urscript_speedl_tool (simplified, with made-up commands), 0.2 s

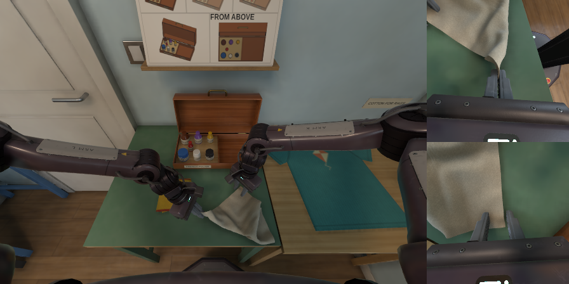R 107 617 289, -10 99 -9, -65 0 76, 29. L -45 603 192, 47 86 -17, -34 0 -94, 2. Base. Head 0 48. Camera 1431, 0 75 67, 100 0 0

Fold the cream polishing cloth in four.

right: speedl(in_tool([0.000, 0.013, 0.001, 0.00, -0.02, 0.01]), a=5)
right: rq_move(219)
left: speedl(in_tool([0.000, 0.000, 0.000, 0.00, 0.00, 0.00]), a=5)
left: rq_move(255)
set_base([0.000, 0.000, 0.00])
set_head([0.00, 0.00])
